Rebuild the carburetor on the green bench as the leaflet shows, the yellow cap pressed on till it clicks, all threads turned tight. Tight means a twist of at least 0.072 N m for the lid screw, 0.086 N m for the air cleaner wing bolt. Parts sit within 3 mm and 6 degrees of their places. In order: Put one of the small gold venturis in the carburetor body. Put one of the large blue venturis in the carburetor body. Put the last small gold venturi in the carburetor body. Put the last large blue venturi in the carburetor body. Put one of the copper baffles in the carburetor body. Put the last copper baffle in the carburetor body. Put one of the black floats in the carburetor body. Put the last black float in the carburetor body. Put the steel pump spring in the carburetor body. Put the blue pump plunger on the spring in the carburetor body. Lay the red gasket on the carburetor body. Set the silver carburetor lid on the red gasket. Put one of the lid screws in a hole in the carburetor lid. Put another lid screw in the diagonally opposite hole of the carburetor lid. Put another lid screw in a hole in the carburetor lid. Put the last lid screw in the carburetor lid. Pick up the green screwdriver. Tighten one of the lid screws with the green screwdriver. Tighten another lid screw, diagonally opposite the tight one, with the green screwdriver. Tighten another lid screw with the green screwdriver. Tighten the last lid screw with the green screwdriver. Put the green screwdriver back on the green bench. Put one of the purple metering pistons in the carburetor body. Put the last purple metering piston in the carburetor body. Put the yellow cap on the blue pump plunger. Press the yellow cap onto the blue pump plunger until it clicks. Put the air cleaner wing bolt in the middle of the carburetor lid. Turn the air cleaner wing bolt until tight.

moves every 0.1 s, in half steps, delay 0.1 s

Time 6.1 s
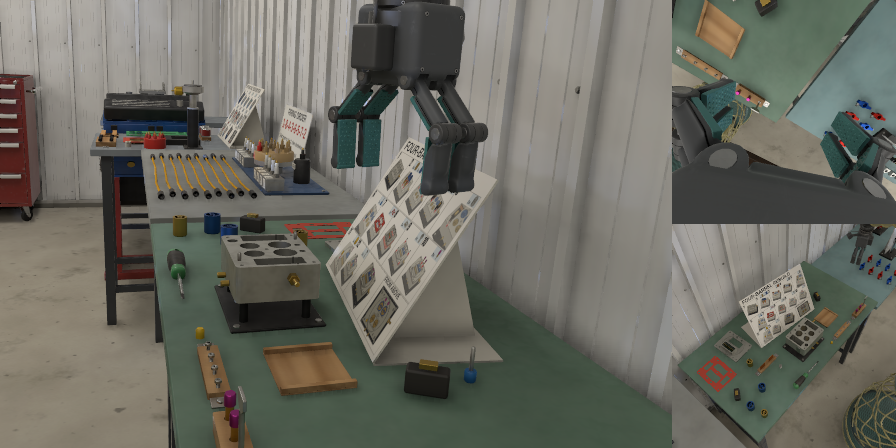C515 R515528395500600500558500418112e414414431

hold
B500500502
B500500508
B500500517
B500500526
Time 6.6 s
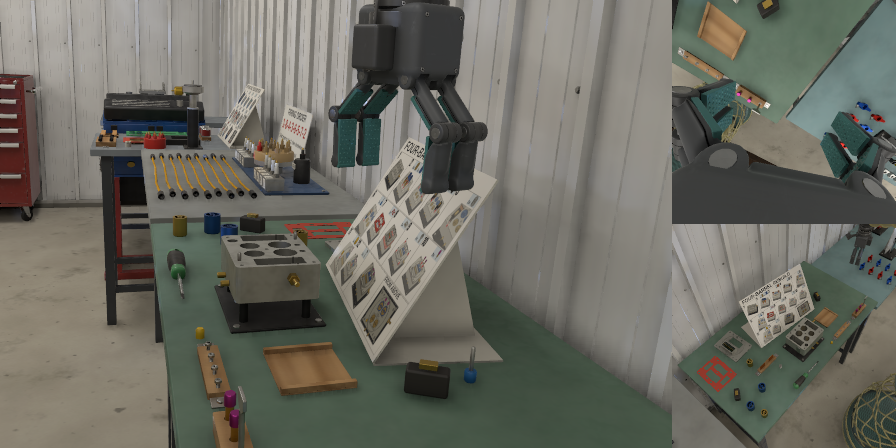C515 R516528399500600500560500420112e414414433

R500500504 B500500534
B500500541
B500500549
R497498502 B500500556
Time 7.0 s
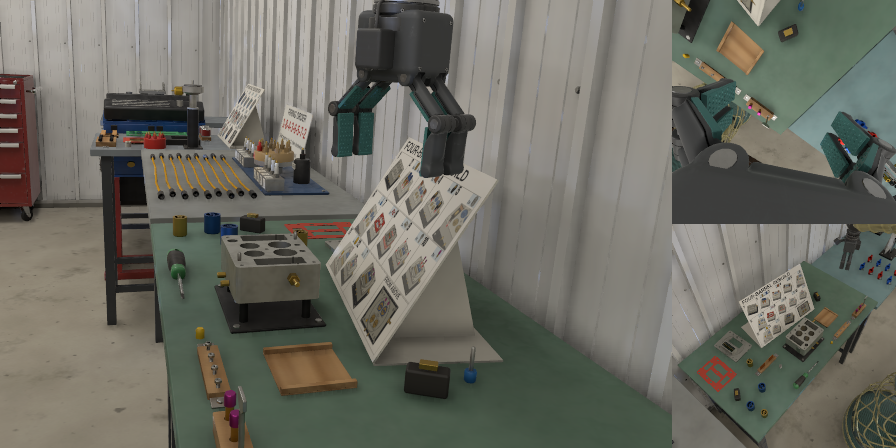C515 R516529422500600500569500428112e411414443

R498498504 B500500562
B500500567
B500500571
B500500575
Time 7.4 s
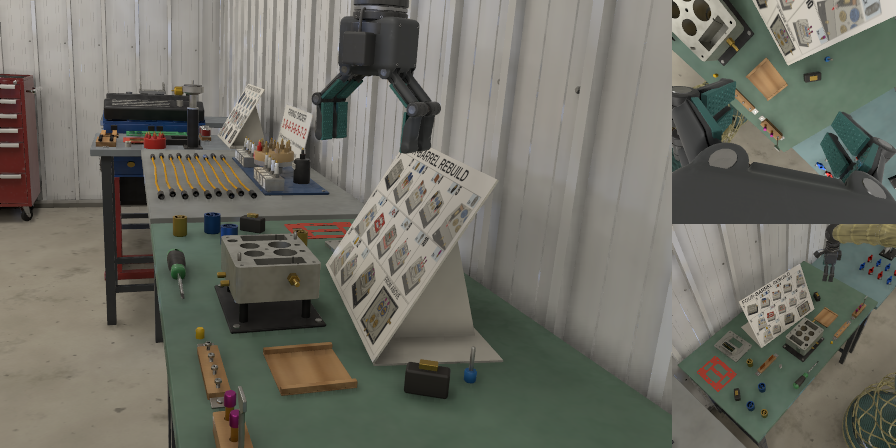C515 R510528459500600500582500443112e403414458

B500500578
B500500581
R498500501 B500500582
B500500582
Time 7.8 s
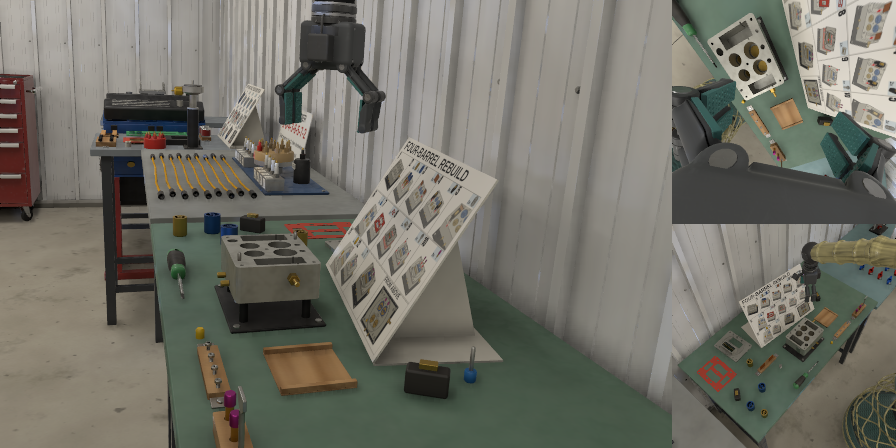C515 R493528501500600500593500465112e390414474

B500500582
B500500581
B500500578
R499498498 B500500575
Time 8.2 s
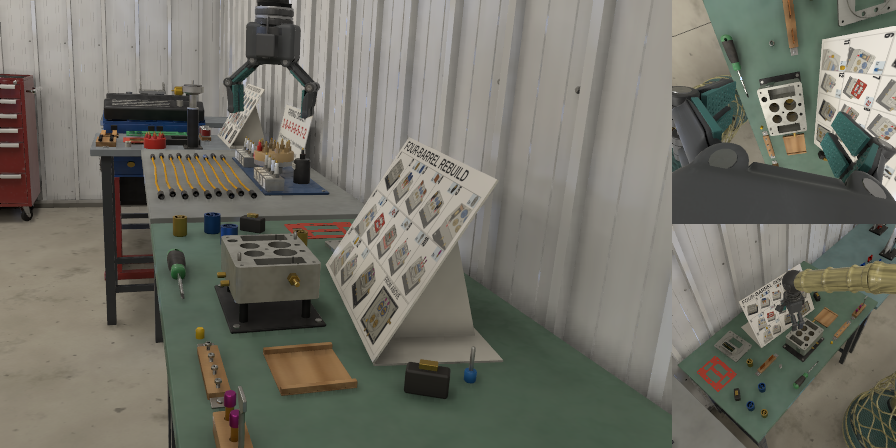C515 R467529537500600500599500488112e373414486

B500500571
B500500567
B500500561
B500500554
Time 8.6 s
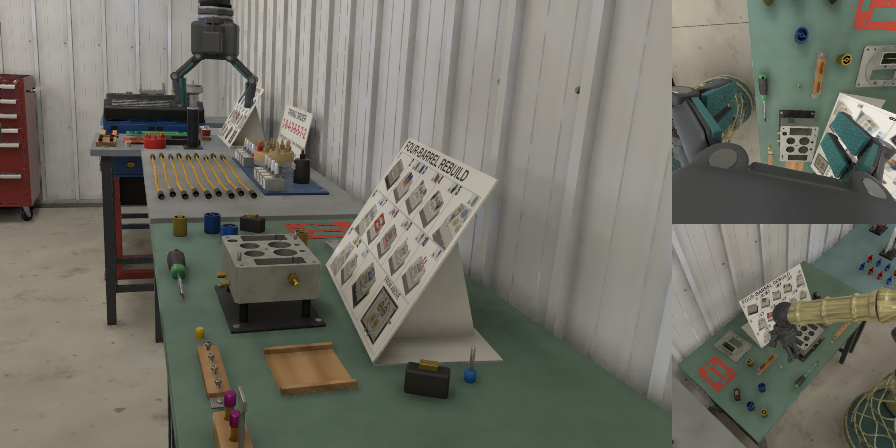C515 R438528562500600500600500509112e357414493

R501500497 B500500548
B500500541
R502500499 B500500533
B500500524
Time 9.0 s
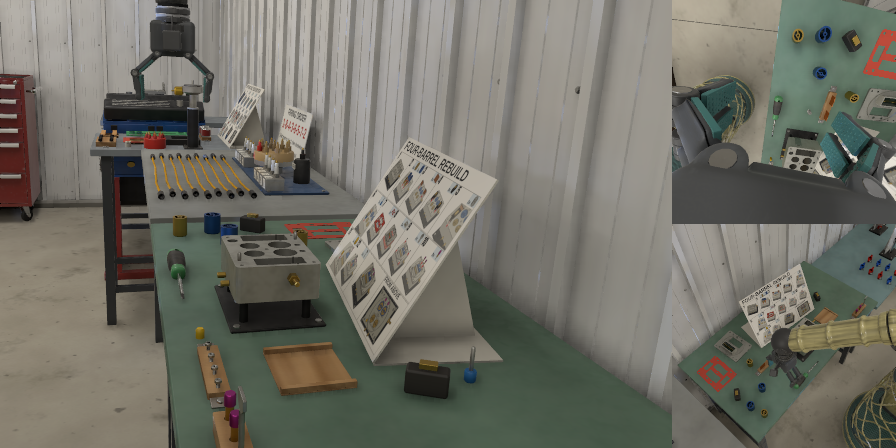C515 R419528574500600500598500521112e347414495

B500500516
R503498498 B500500508
B503500502
B510500500
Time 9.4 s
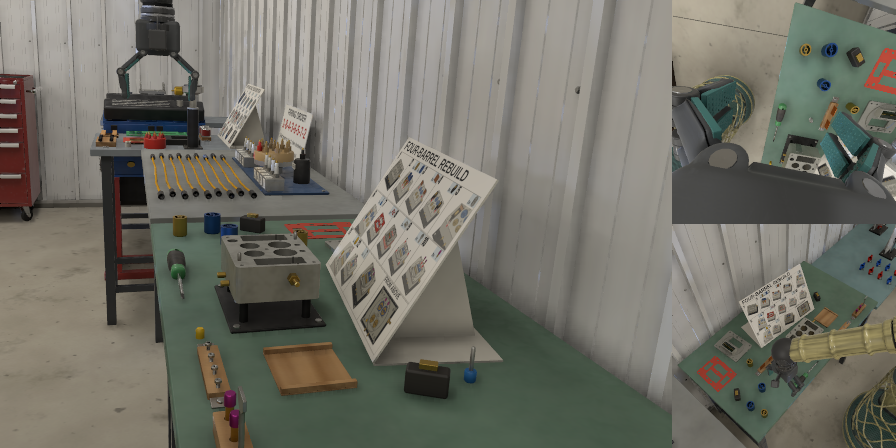C515 R414528577500600500597500524112e344414496

B519500499
B528500499
B536500500
B544500500
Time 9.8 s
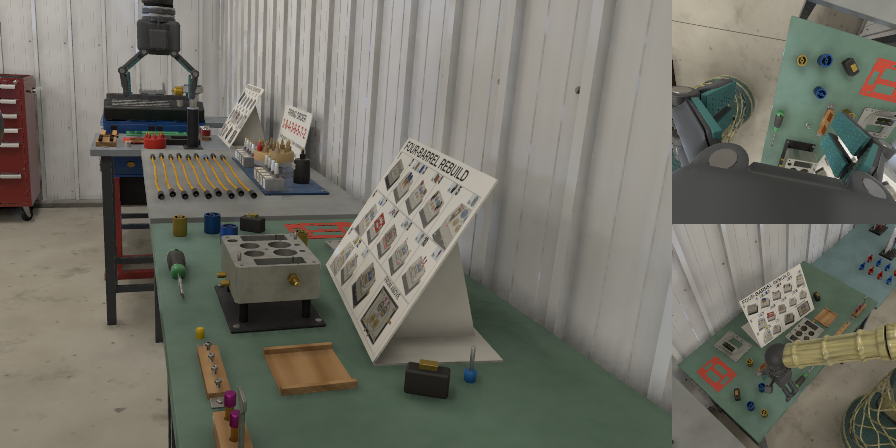C515 R411528588500600500597500524112e342414507

B551500500
B557500500
B562500500
B566500500
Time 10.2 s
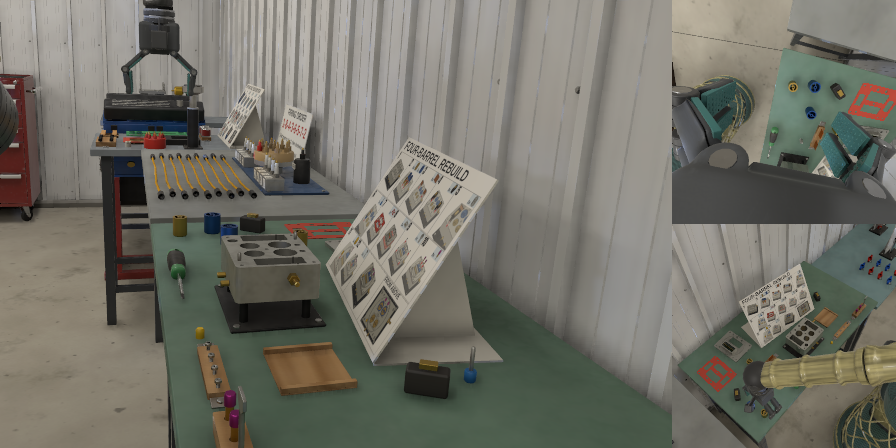C515 R405528612500600500597500524112e336414531

B568500500
B569500500
B570500500
B569500500
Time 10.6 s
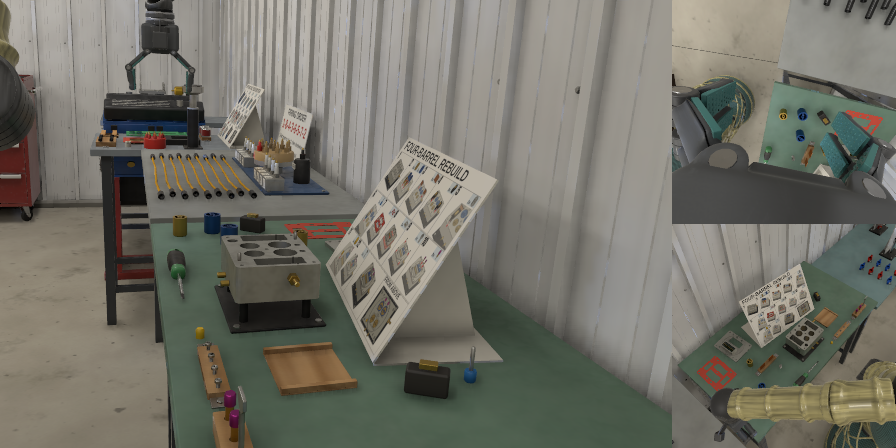C515 R398528641500600500597500524112e328414560

B566500500
B561500500
B557500500
B552500500
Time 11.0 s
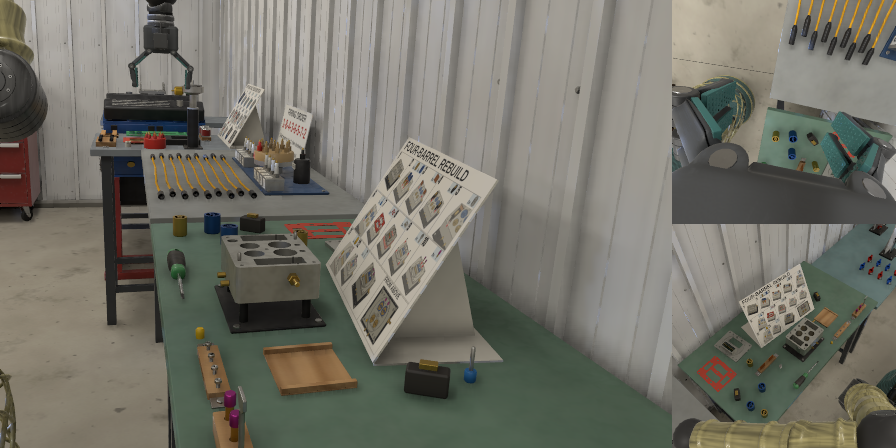C515 R392528667500600500597500524112e322414586

B545500500
B536500500
B528500500
B520500500
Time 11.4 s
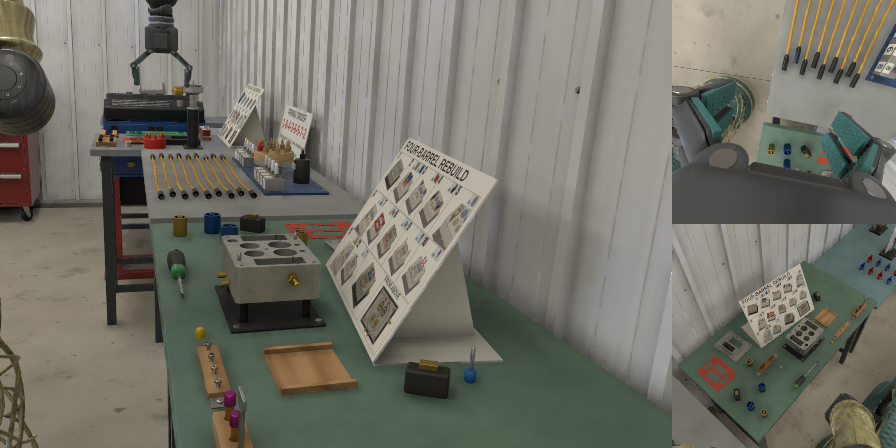C515 R387529684500600500597500524112e318414602

B511500500
B503500498
R501498494 B500500494
B499500487
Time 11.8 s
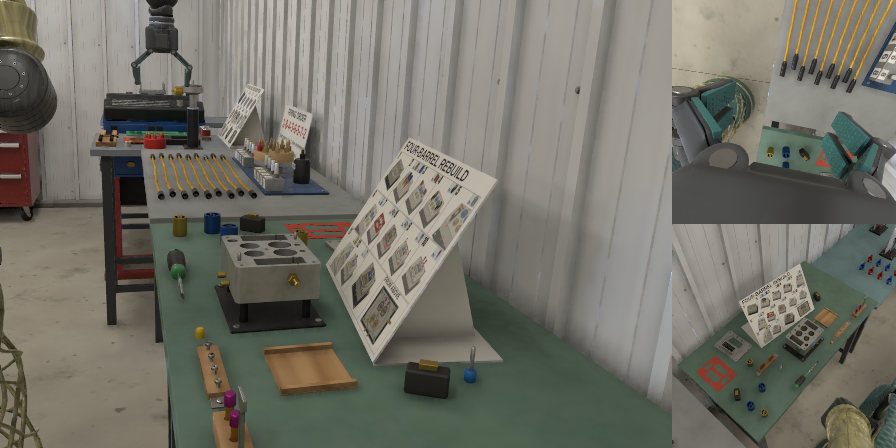C515 R388528685500600500597500524112e318414605

B499500480
B500500472
B500500466
R502498499 B500500460
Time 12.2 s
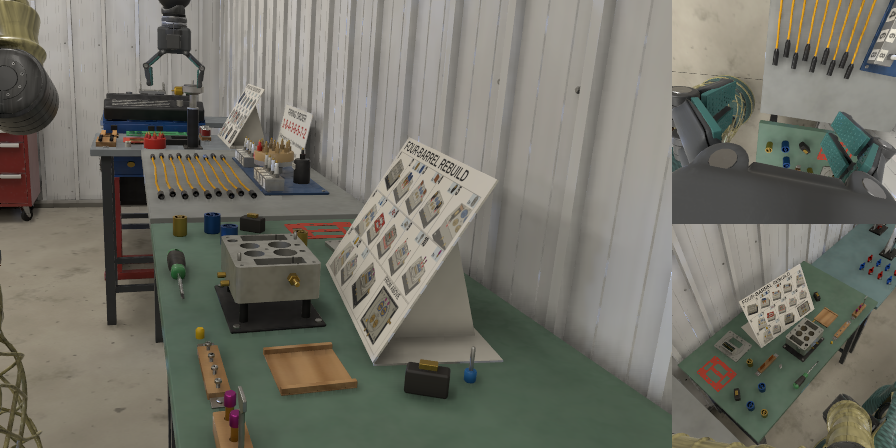C515 R401528678500600500599500516112e324414603

B500500454
R501500497 B500500448
R501500497 B500500442
B500500437
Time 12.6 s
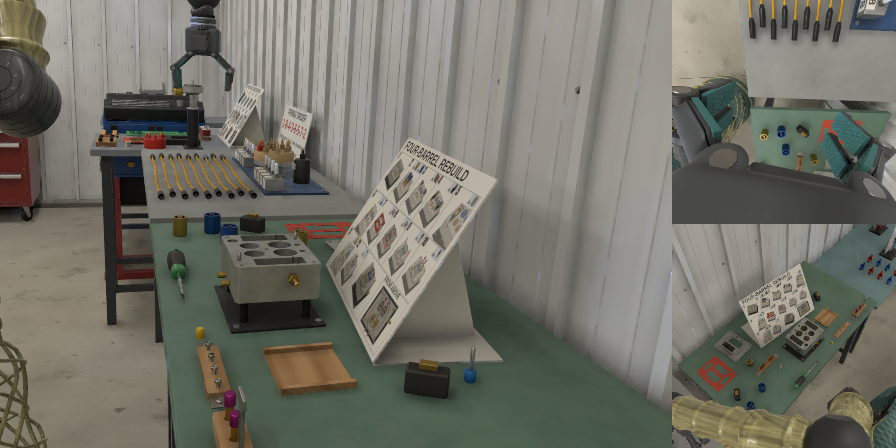C515 R424528661500600500600500500112e337413599

R502500499 B500500433
B500500429
B500500425
R499498498 B500500423
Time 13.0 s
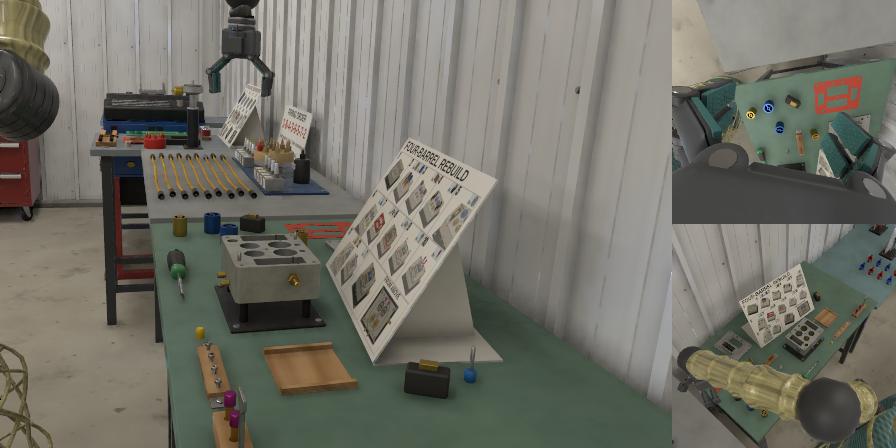C515 R452529632500600500598500479112e353413591

B500500420
B500500418
B500500417
B500500416
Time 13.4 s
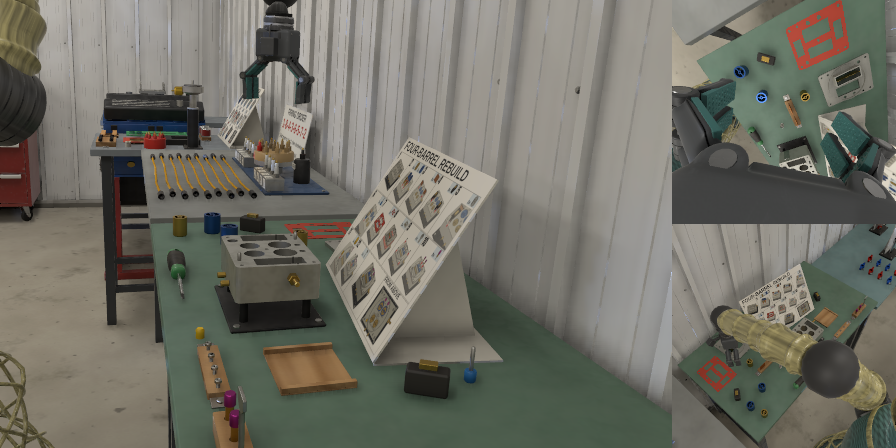C515 R474528593500600500590500456112e369413576

B500500416
B500500416
B500500417
B500500418
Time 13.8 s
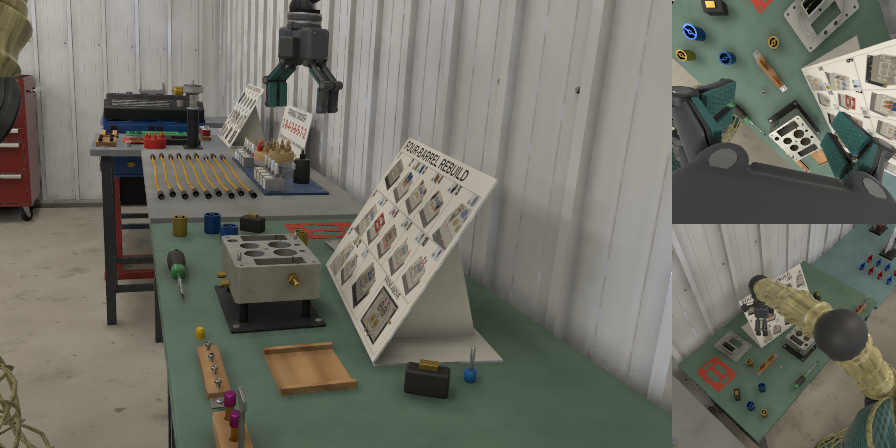C515 R487528547500600500576500434112e381413558

B500500421
B500500424
B500500428
B500500431
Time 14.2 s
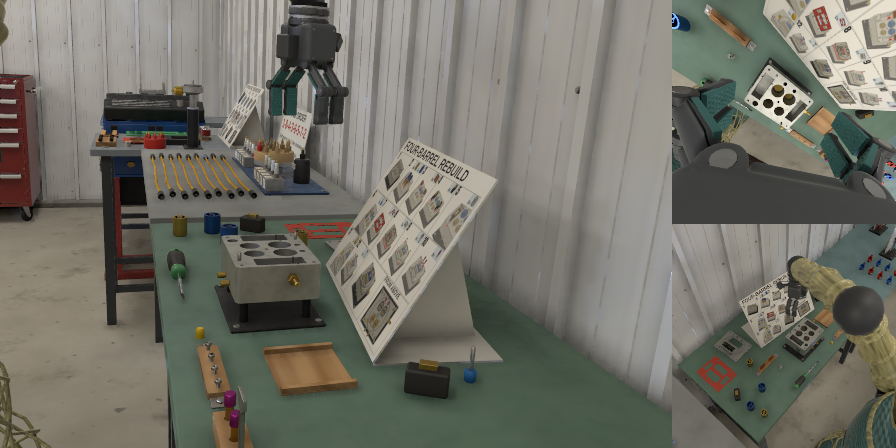C515 R488528505500600500558500419112e387413540

B500500435
B500500440
B500500445
B500500451
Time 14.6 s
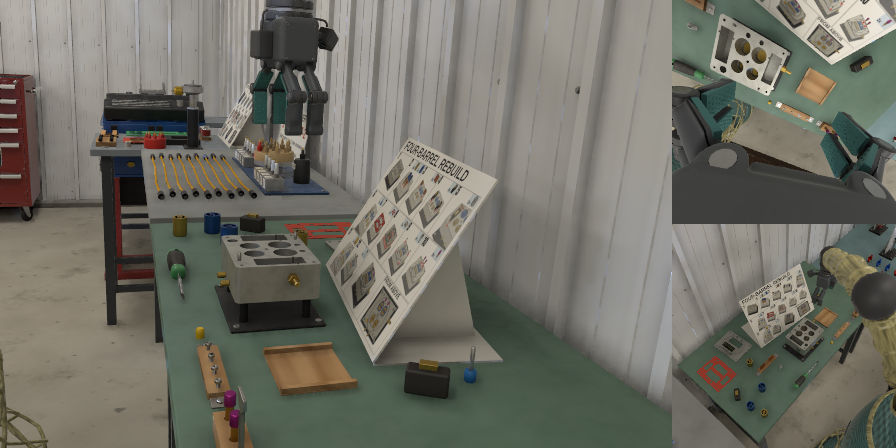C515 R482528471500600500542500409112e389413524

R499500503 B500500457
B500500463
B500500469
R501498502 B500500476
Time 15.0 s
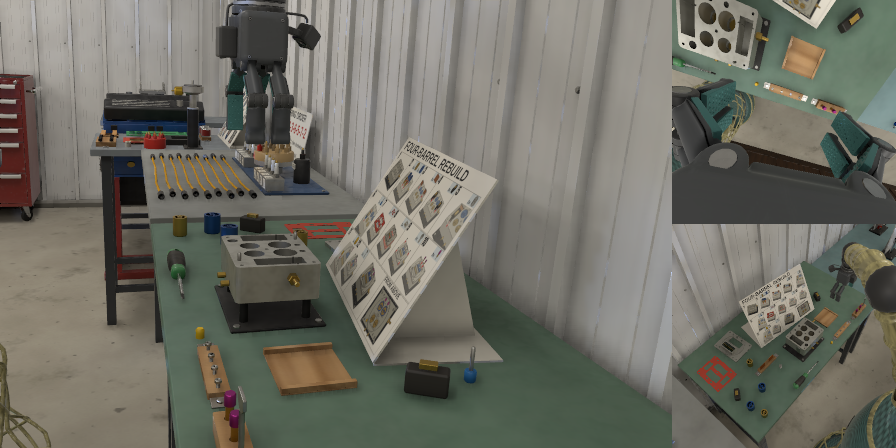C515 R475529451500600500532500405112e389413514

B500500483
R500500504 B500500490
R500500504
hold
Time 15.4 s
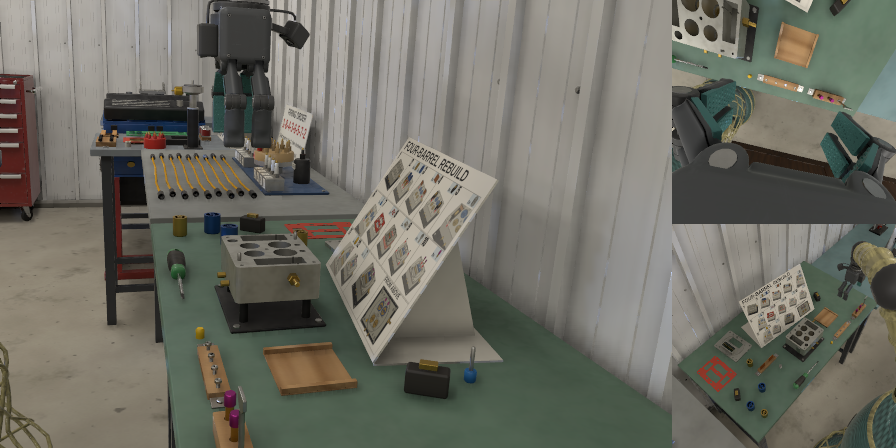C515 R472528445500600500528500404112e388413512

hold
hold
R503508527500500500460
R507520560500500500460
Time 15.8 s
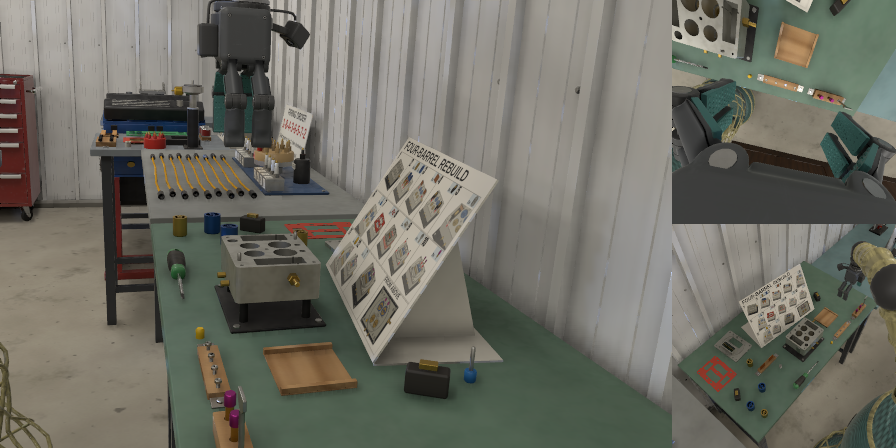C515 R473529447500600500528500404112e388414513

R508530592500500500460e482500521
R511534611500500500460e474488500
R511536616500500500480e476486489
R510538619e486494500
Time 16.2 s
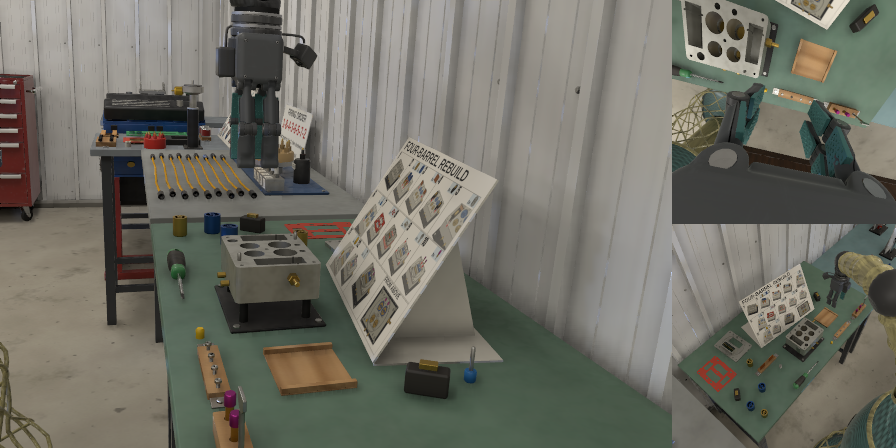C515 R475536470500600500528500404054e384413515

R512540622e494500506
R512542625e502502503
R512542622e508502497
R510540619e516504492
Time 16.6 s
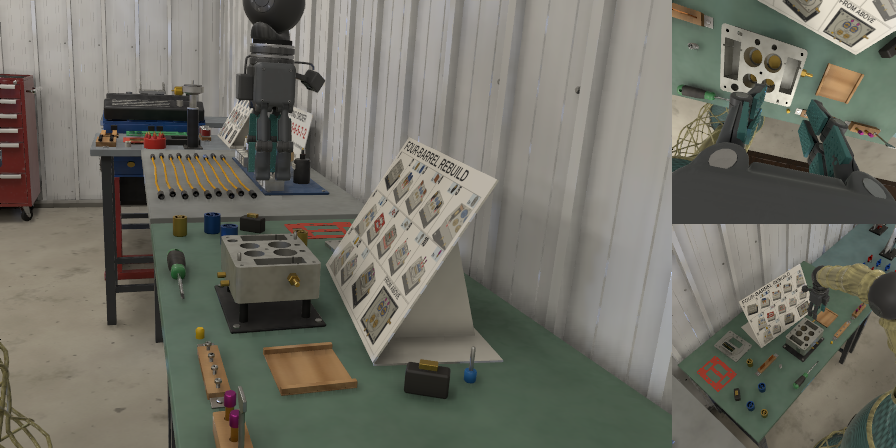C515 R478545496500600499528499404054e384414518

R511540620e522506491
R512542622e530510491
R514542621e538516493
R513544619e539522506
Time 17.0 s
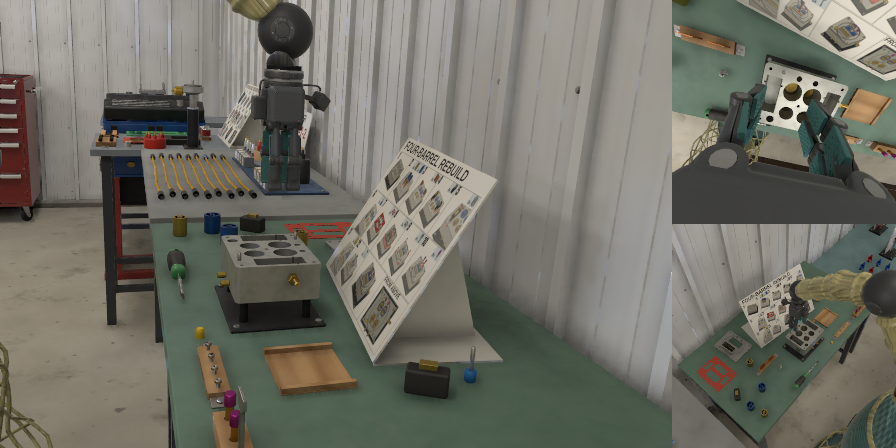C515 R480555522500600499528499404054e390417518

R514544621e543528513
R512546622500500500500e550532511
R511546620e549536519
R512548617e549542521
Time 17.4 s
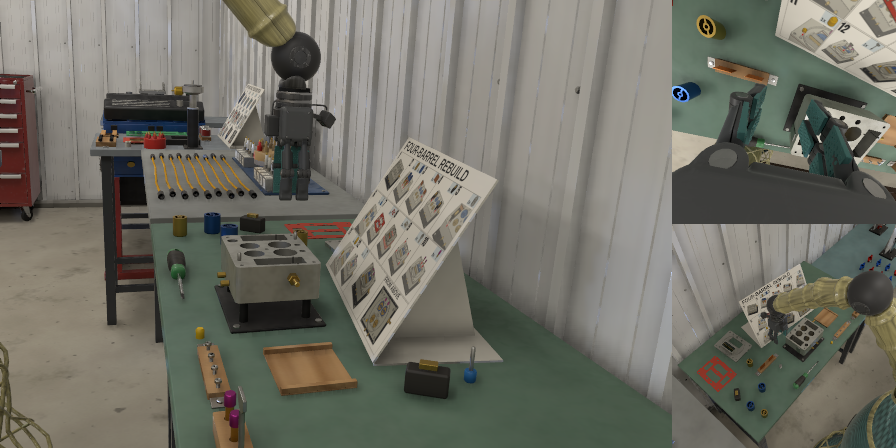C515 R483564549500600499528499404054e400424523

R512550617e553546521
R513554615e558552518
R512558610e556558526
R510562600e553560528
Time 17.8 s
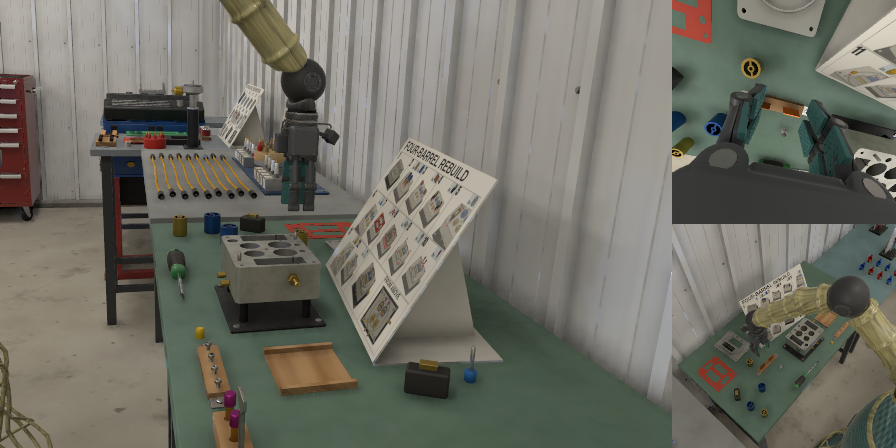C515 R485576573500600499528499404054e411435529

R508556573e548552517
R505546542e539538502
R502526515e523520495
hold
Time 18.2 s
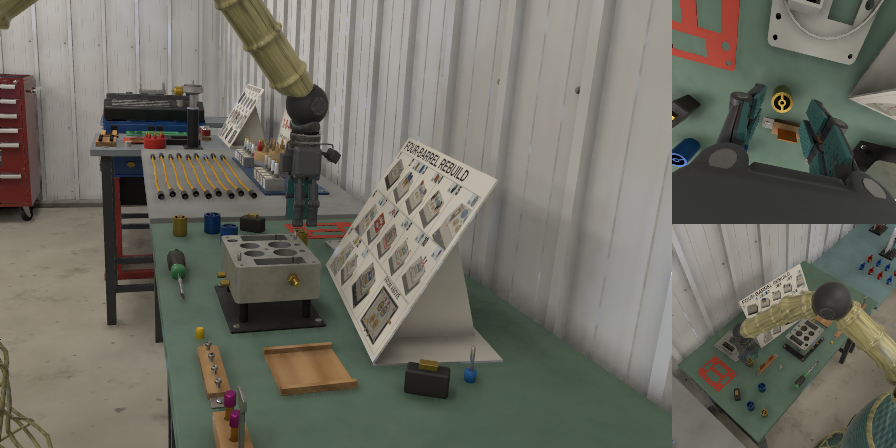C515 R487586584500600499528499404054e419444531

hold
R500500500
hold
R502500499
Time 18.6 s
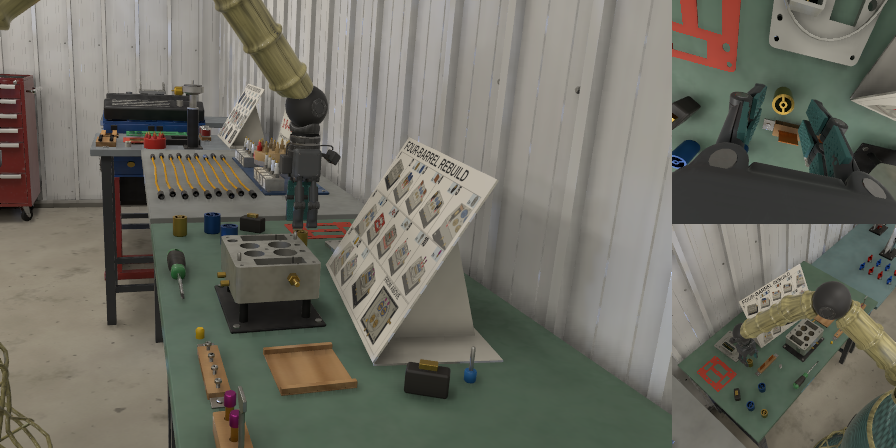C515 R487586584500600500528500404054e419444531

R502500499
hold
hold
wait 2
R498510501
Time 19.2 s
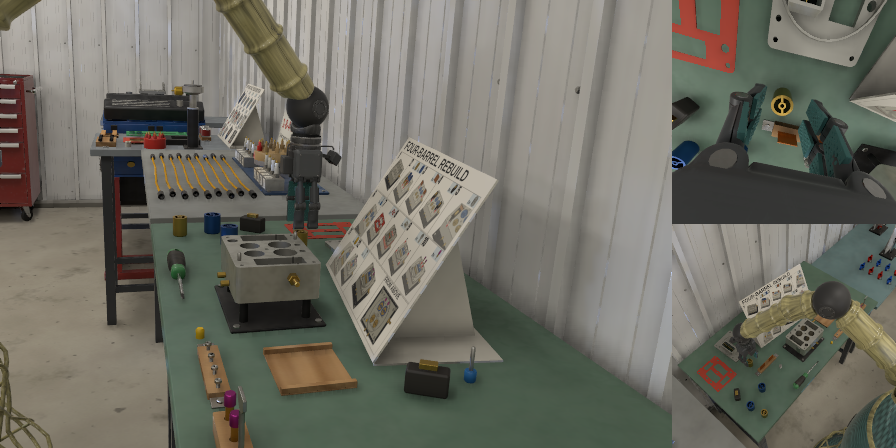C515 R487586584500600500528500404054e420444531

R497520502
R497522502
R498516501
hold
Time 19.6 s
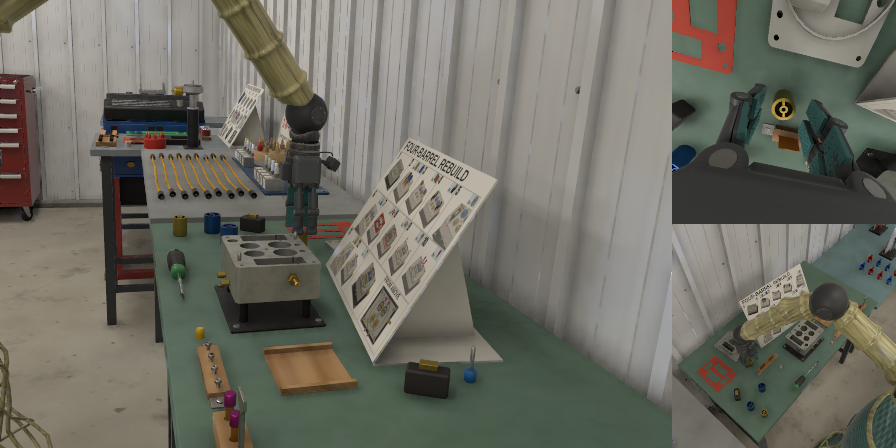C515 R486590585500600500528500404054e421446532

R500504500
R500502500500500500460
R500500500500500500460
R500498500500500500460
